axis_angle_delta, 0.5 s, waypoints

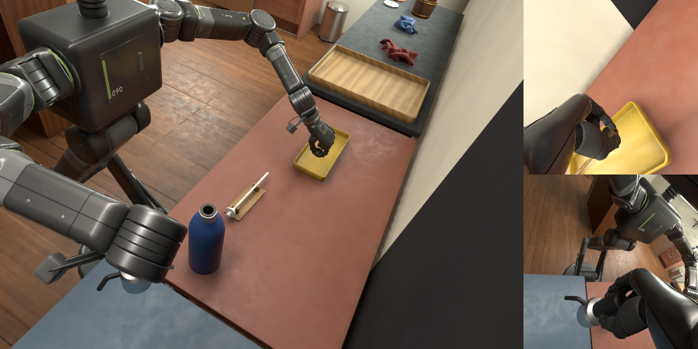R 433 -378 365, 0 0 -100, -80 60 0, 23, tips 15 27 125, 22 67 126, 4 63 125, -13 59 121, -28 60 110. L 547 388 83, 0 21 -98, -100 2 1, 1, tips 16 -35 124, 16 -58 125, 7 -45 63, -10 -43 56, -22 -42 51. Base. Camera 692 -581 918, -22 65 -72, 87 47 15

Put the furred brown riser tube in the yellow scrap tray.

right position: 0.0 0.0 0.1; rotation: 1.00 0.08 0.00 0.1; gripper: 0.8; thumb: 0.1 0.9 -0.2; index: 0.0 -0.9 -0.2; middle: -0.1 -0.3 -0.1; ring: 0.0 0.0 0.0
left position: 0.0 0.1 -4.6; rotation: 0.11 -0.98 -0.18 0.2; gripper: 0.0; thumb: 0.1 -1.3 -0.5; index: 0.2 1.3 -0.4; middle: 0.0 0.0 0.0; ring: 0.0 0.0 0.0; little: 0.0 0.0 0.0
base: 0.0 0.0 0.0
